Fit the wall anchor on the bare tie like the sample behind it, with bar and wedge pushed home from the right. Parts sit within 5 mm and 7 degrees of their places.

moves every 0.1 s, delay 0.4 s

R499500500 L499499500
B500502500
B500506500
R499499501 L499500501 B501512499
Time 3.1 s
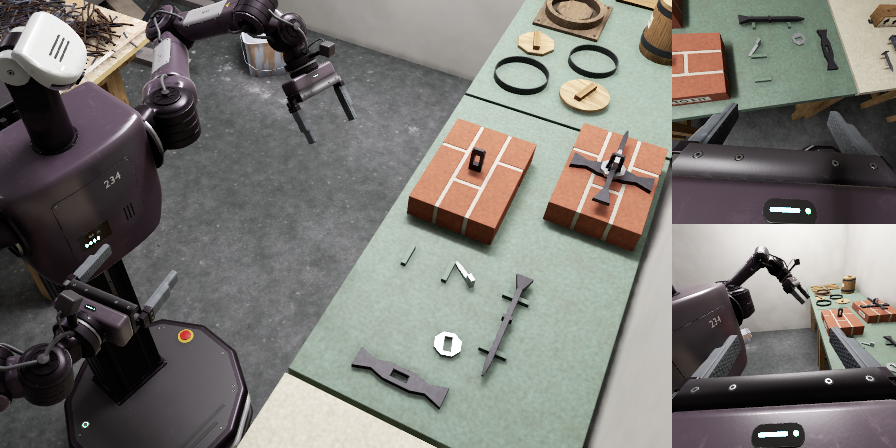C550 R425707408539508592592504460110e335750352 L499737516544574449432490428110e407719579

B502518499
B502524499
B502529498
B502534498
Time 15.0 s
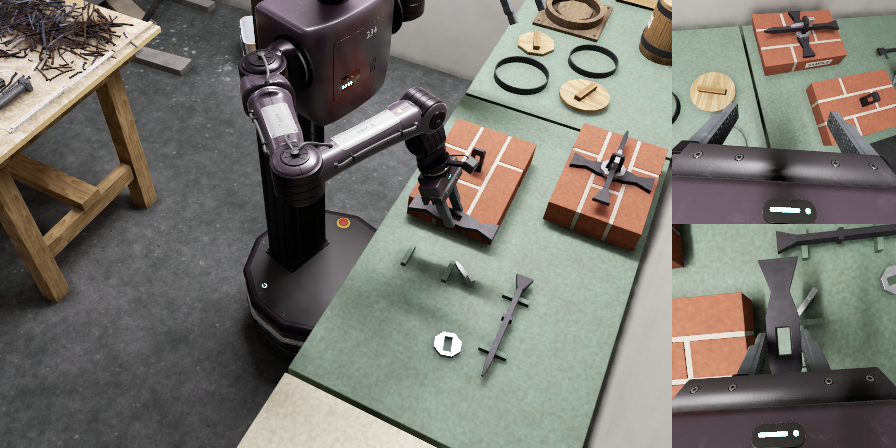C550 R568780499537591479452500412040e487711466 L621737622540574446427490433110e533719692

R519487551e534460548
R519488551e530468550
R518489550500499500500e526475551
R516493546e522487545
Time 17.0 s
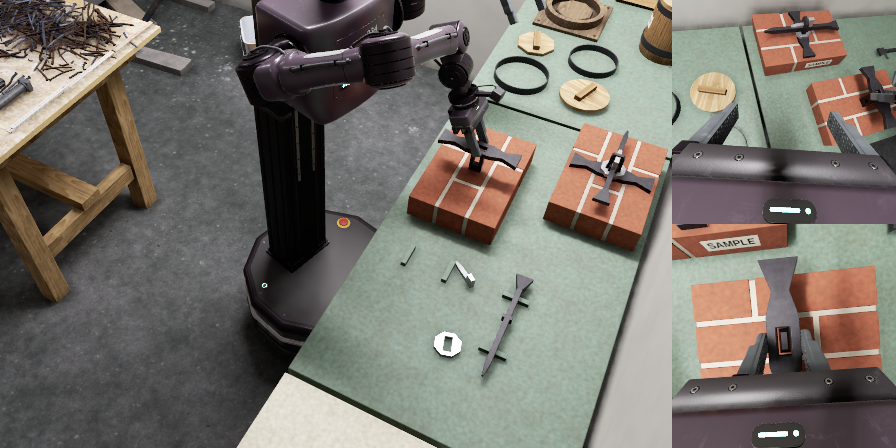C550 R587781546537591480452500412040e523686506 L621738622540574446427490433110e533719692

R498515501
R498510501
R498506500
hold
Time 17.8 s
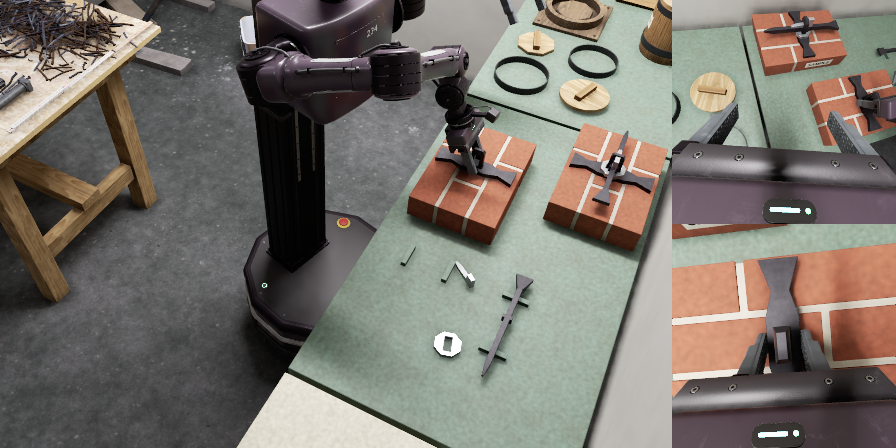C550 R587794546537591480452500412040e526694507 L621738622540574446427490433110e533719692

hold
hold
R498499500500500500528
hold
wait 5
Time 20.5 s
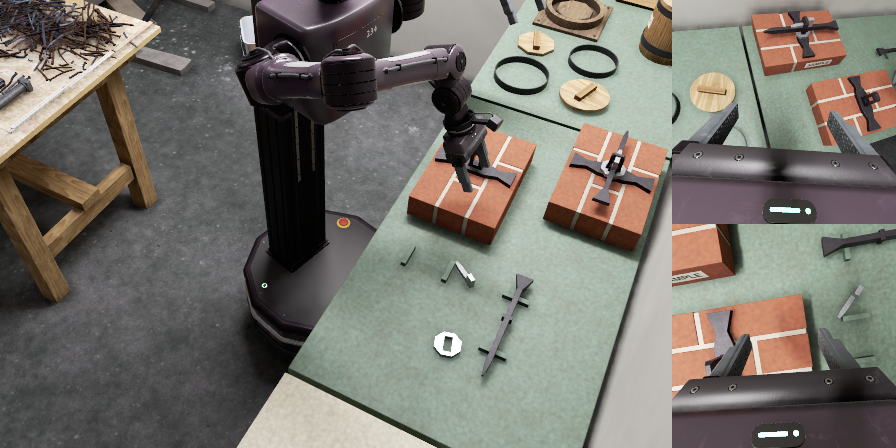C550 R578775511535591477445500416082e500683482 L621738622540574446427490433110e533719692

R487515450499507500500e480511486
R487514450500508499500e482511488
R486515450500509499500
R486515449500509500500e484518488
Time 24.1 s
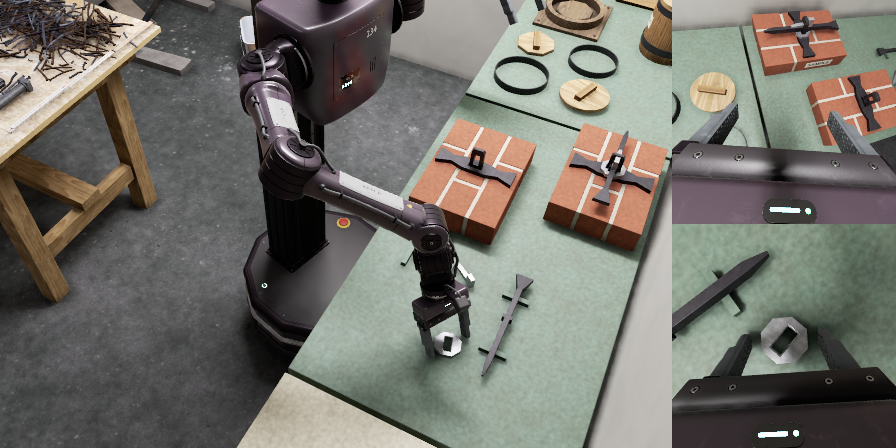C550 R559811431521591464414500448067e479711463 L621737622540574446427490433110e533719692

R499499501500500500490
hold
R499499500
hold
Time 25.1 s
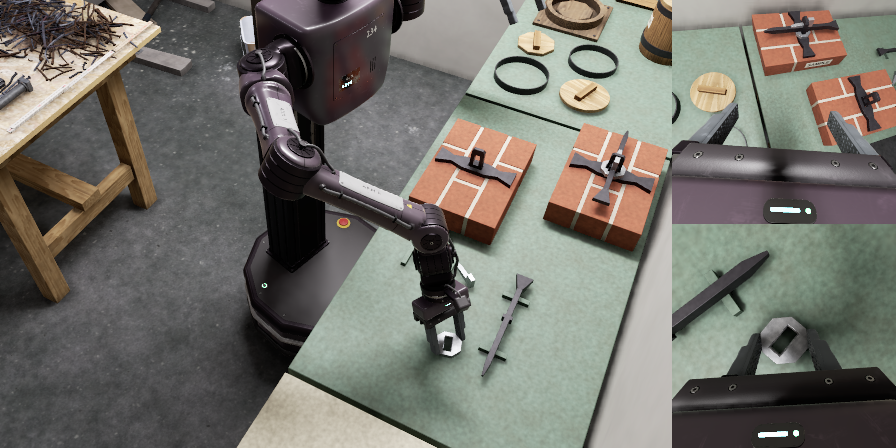C550 R559811431522591464414500448055e478711463 L621737622540574446427490433110e533719692

R510472544499486500500
R511476550500484500500
R512479552500483500500
R512481552500483500500
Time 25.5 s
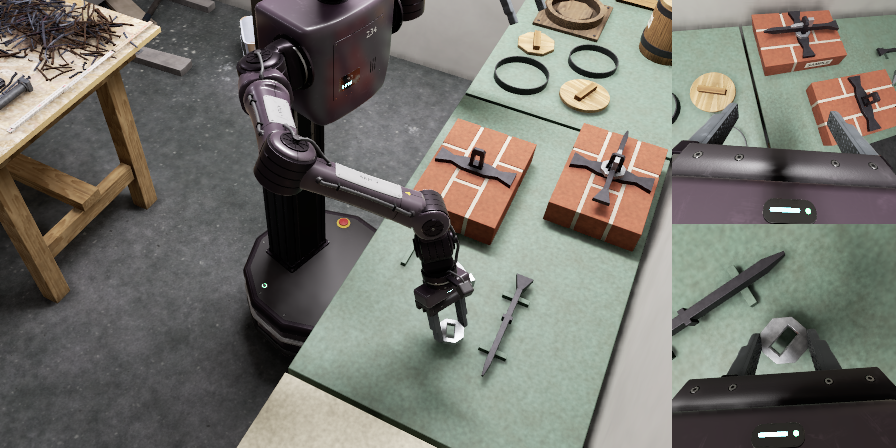C550 R561801440525591466420500440055e475706463 L621737622540574446427490433110e533719692

R512483552500483500500
R512483553501483500500
R512484553501483500500e515488507
R512484553500483500500
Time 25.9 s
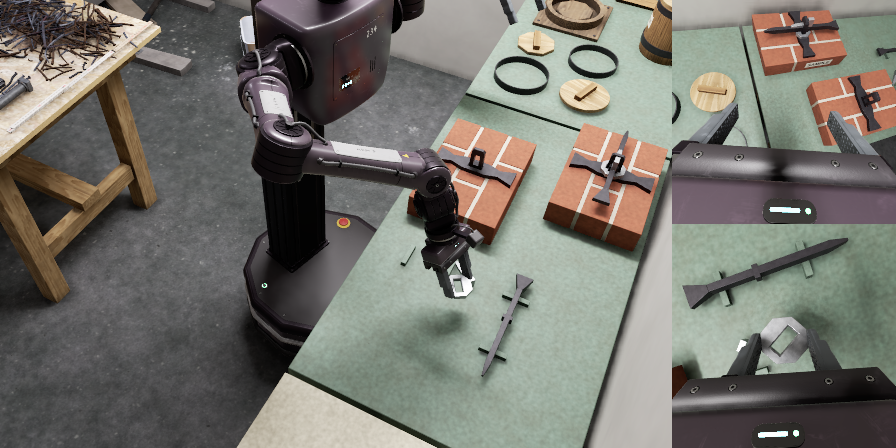C550 R566792462533590473438499422055e476701465 L621737622540574446427490433110e533719692

R511485553500483500500
R511485552500483500500
R511485552500482499500
R511485554501482499500e521491513
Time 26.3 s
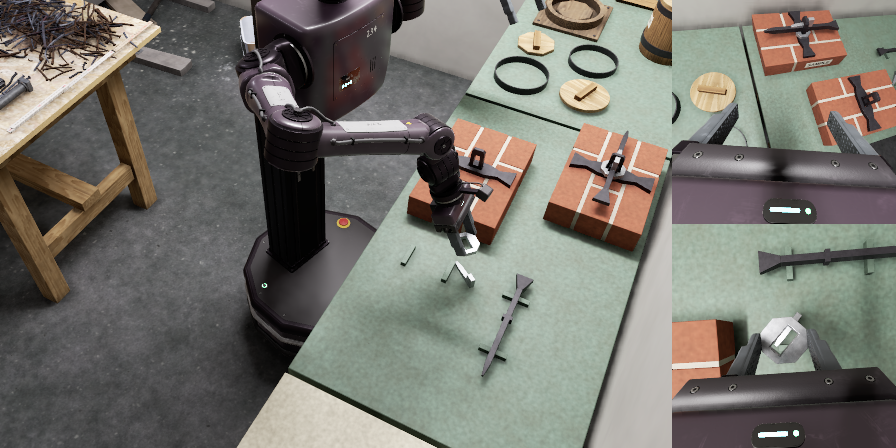C550 R572785486538591483460500408055e483696467 L621737622540574446427490433110e533719692

R511486554501483500500e524490516
R511486554500483500500e525490518
R511486554500482500500
R511487553500482500500
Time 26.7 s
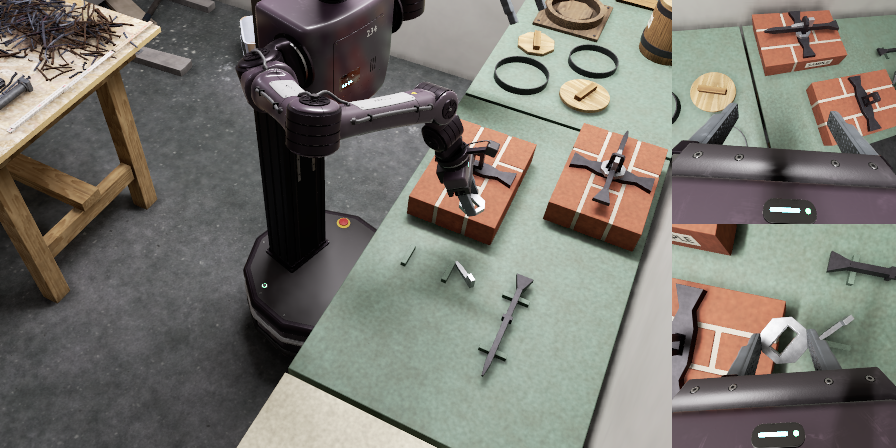C550 R578779509542591494486500401055e491693472 L621738622540574446427490433110e533719692

R510489551501484499500
R508493545501486499500
R504503528500491500500
R501510511500496500500
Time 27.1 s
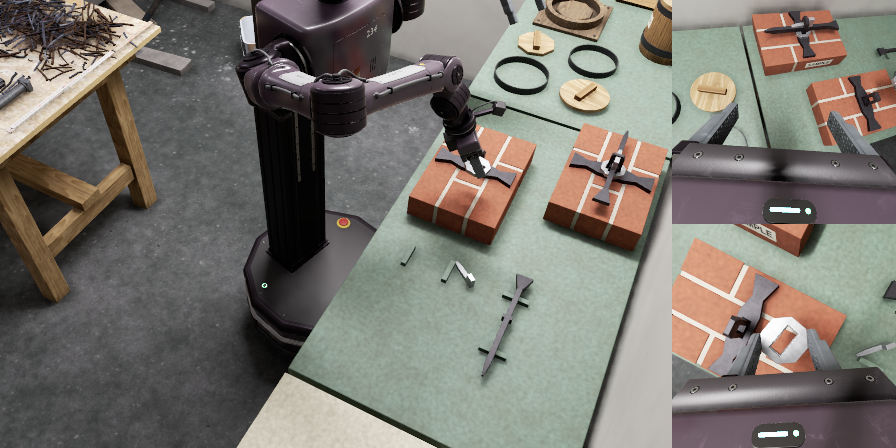C550 R583773533541591505513499401055e503689481 L621738623540574446427490433110e533719692

R499508502
hold
hold
hold
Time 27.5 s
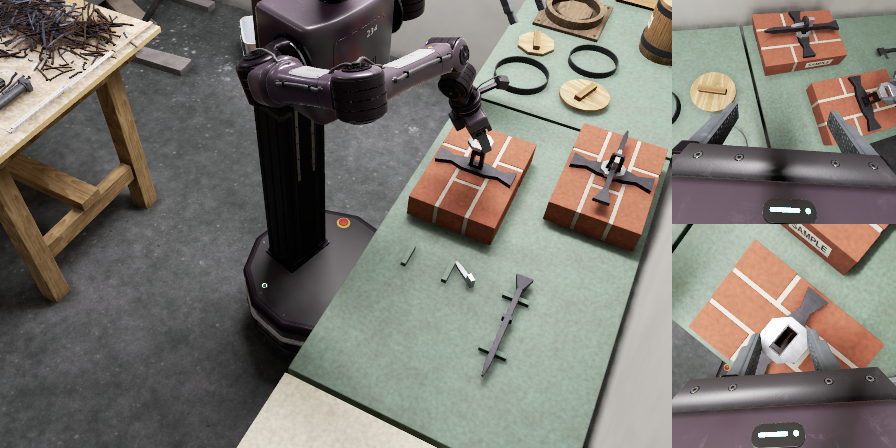C550 R586774547540591511527500404055e510690486 L621738623540574446427490433110e533719692

R499503501500499499500
R500507501
R500510499
R499511499
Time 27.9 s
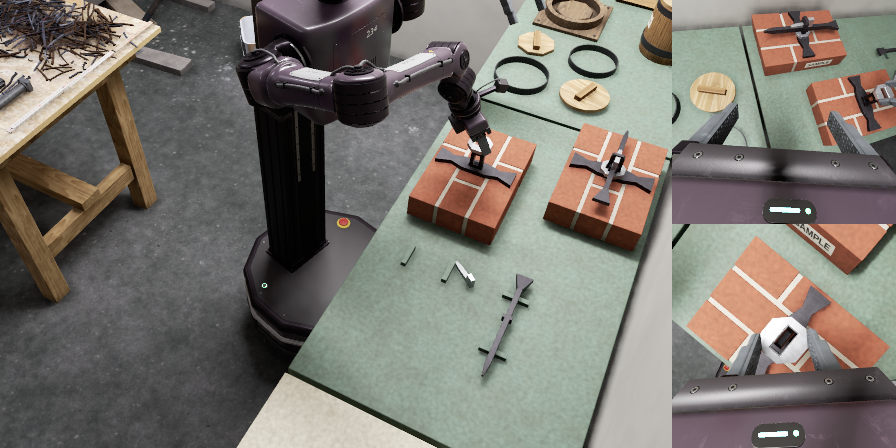C550 R586775547540591512528500404055e510690486 L621737622540574446427490433110e533719692

R498515500
R498519500
R499521500
R499520500e507507504
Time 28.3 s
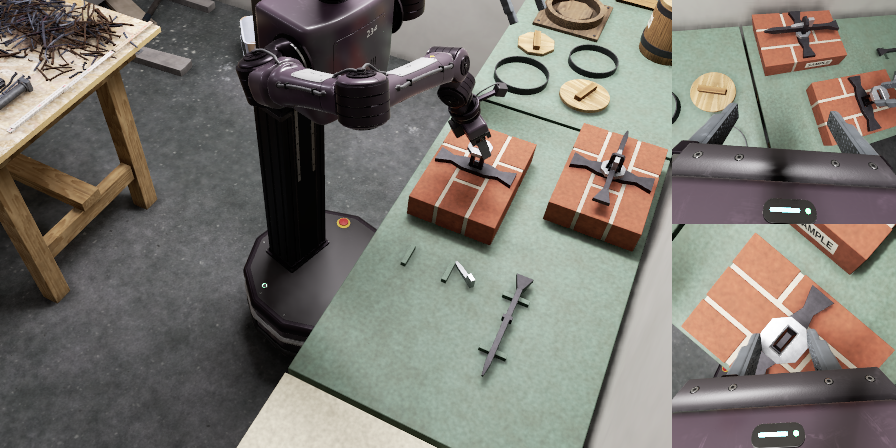C550 R587779547541590512528500404055e511693486 L621738622540574446427490433110e533719692

R498515500e505505503
R498508500
R498503500
hold
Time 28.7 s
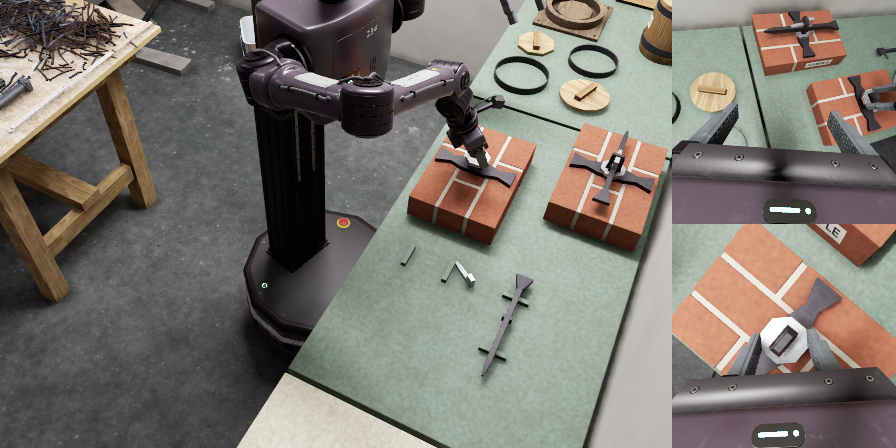C550 R587789547541591512528500404055e513697486 L621737622540574446427490433110e533719692

hold
R499499500500500500527
hold
hold
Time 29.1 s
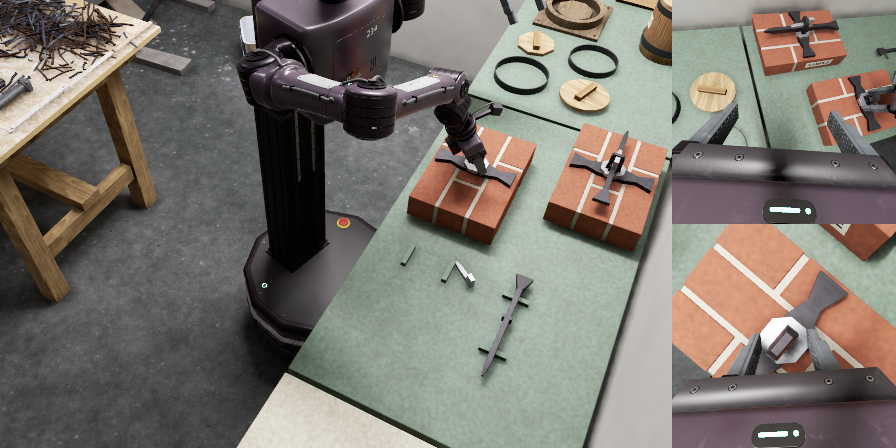C550 R587791547541590512528500404055e514698486 L621738622540574446427490433110e533719692

hold
hold
hold
hold
hold
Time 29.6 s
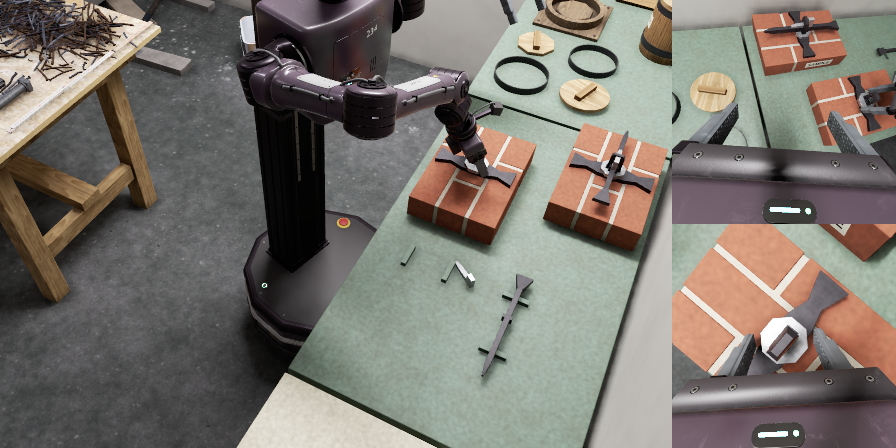C550 R587791547541590512528500404082e514698486 L621738622540574446427490433110e533719692

R498491500
R500481498
R505469489500503500500
R511462478500507500500
R520467465500511500500
R525478458500513500500
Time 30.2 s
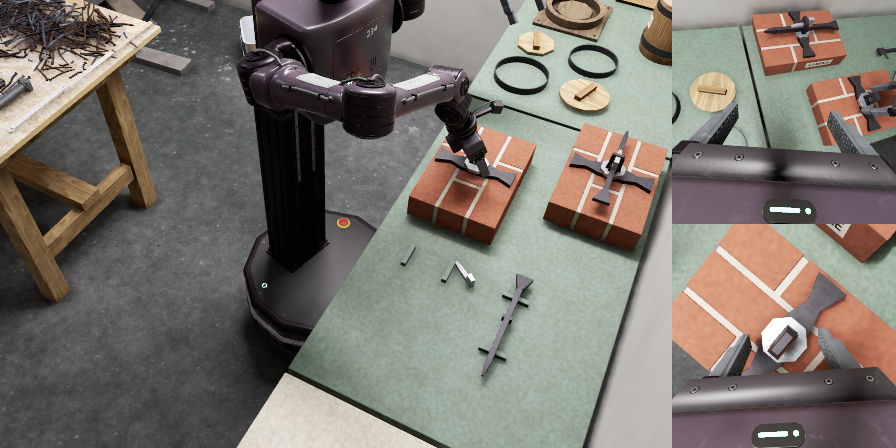C550 R587787546541590512528500404082e513696486 L621738622540574446427490433110e533719692

R517489471500508500500e500508496
R505496490e503523492
Re505532491
Re505533493
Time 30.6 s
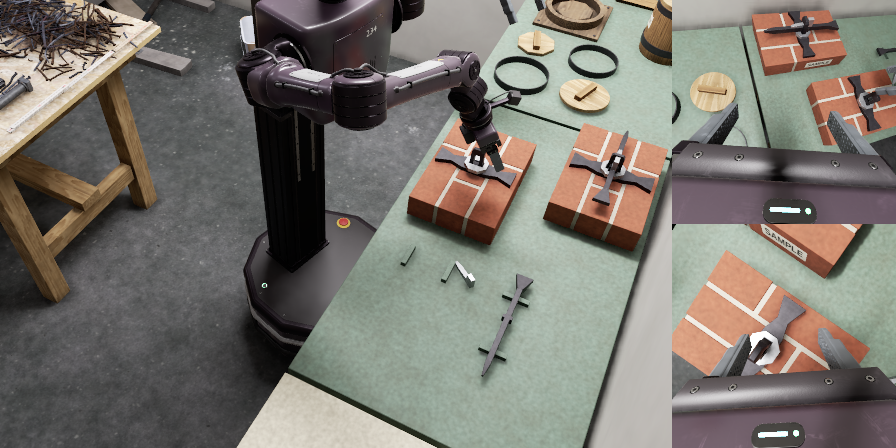C550 R595774533542591506514500401082e509691485 L620737622540574446427490433110e533719692

Re506534496
Re506534498
R503500493500502500460e504522500
R515499473500509500500e502501502
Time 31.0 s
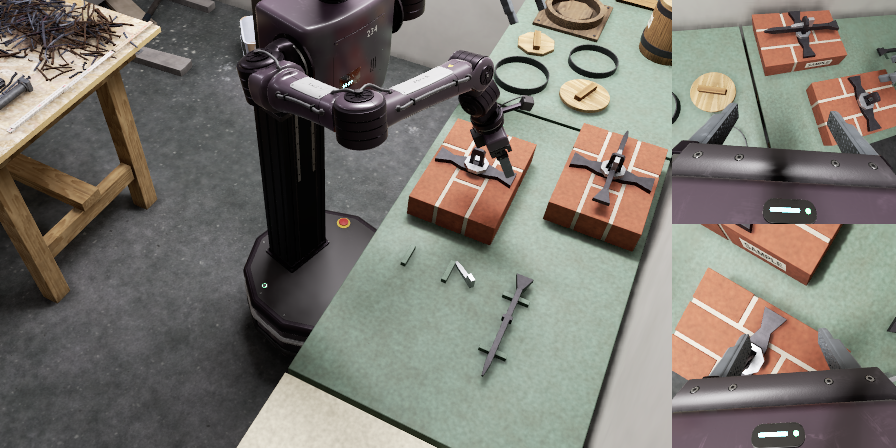C550 R597773530542591505512500401082e510703481 L621737622540574446427490433110e533719692

R526498454500515500500
R529500446500518499500
R526505444500521499500
R520508442499527500500
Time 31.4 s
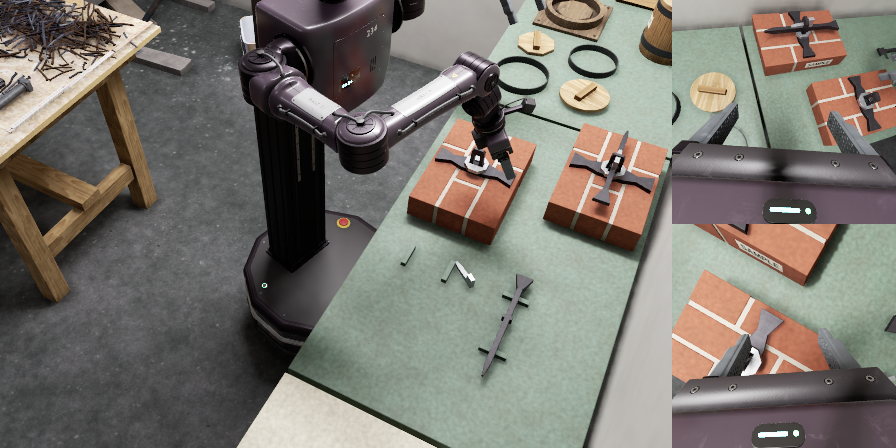C550 R600773525542591503506500400078e511712480 L621738622540574446427490433110e533720692

R513510442499532500500
R505512447500535499500
R498514452500536499500
R491515457499537500500
